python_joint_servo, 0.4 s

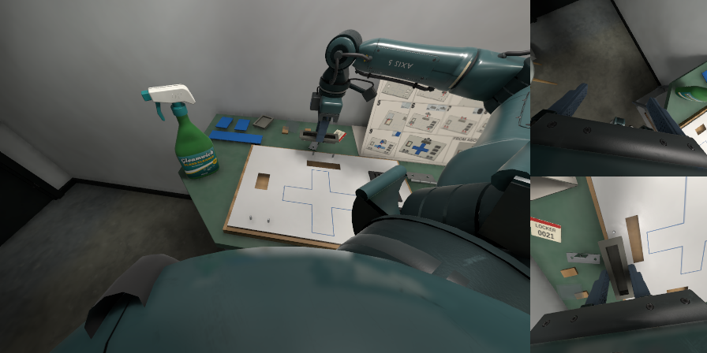R joints 124 80 -121 109 -84 91 -21, 389 -409 100, 0 0 -100, -75 66 0, 35. L joints 140 68 -99 120 -80 99 -122, 396 302 309, 46 7 -88, 14 -99 -1, 105. Torso joints 305. Base. Head -31 49. Camera 96 -40 417, 56 -34 -76, -52 -86 0
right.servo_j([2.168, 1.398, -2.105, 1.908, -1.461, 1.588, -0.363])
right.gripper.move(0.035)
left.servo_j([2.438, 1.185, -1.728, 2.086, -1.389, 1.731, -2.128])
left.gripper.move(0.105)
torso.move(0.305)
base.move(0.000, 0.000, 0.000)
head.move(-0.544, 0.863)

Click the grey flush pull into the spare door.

right.servo_j([2.159, 1.653, -2.076, 2.129, -1.564, 1.674, -0.368])
right.gripper.move(0.022)
left.servo_j([2.437, 1.186, -1.728, 2.085, -1.390, 1.730, -2.129])
